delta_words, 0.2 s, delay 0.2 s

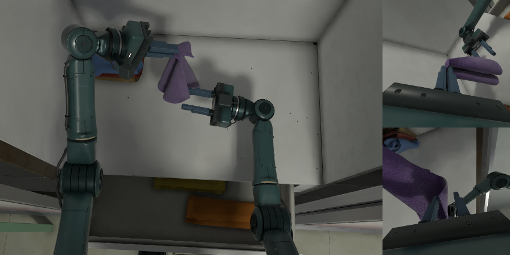R 0 939 342, -98 -16 13, -13 -2 -99, 36. L -37 768 397, 85 49 16, -45 86 -26, 4. Base. Camera 1916, 1 96 27, 100 -1 0

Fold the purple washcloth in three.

R left 7 up 2 away 1 tipaway 0 L right 0 tipaway 0 close 1 B500500500
